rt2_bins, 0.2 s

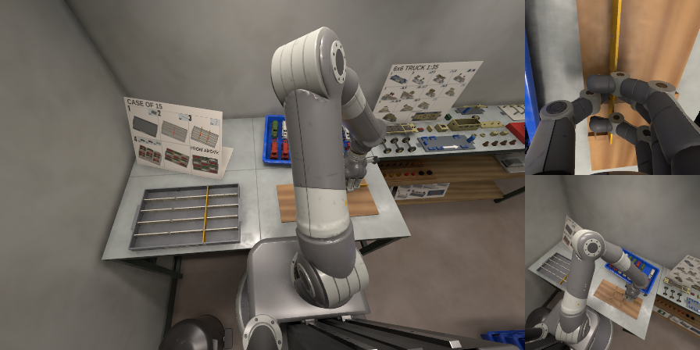R 398 -215 42, -13 0 -99, -99 0 13, 10, tips 0 -16 176, 30 -19 145, 0 17 178, -30 -20 145. Base. Head -5 57. Camera 9 151 771, 54 -4 -84, -8 -100 0

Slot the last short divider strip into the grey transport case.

0 128 128 128 128 128 128 248 128 133 126 128 128 128 128 125 127 128 128 128 128 128 128 128 128
